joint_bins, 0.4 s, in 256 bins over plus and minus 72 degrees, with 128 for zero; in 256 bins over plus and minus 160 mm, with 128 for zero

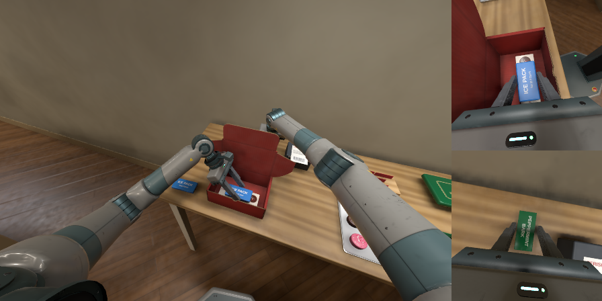R joints 69 5 -68 38 -134 66 43, 886 -112 23, 40 -5 -91, -15 -99 -1, 59. L joints 36 23 -41 105 -109 92 -46, 531 24 49, -11 -56 -82, -98 19 0, 56. Torso joints 787. Base. Camera 138 14 665, 71 12 -70, 17 -99 0

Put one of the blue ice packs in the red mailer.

128 128 128 127 128 128 127 105 128 128 128 128 128 128 128 133 128 128 128 128
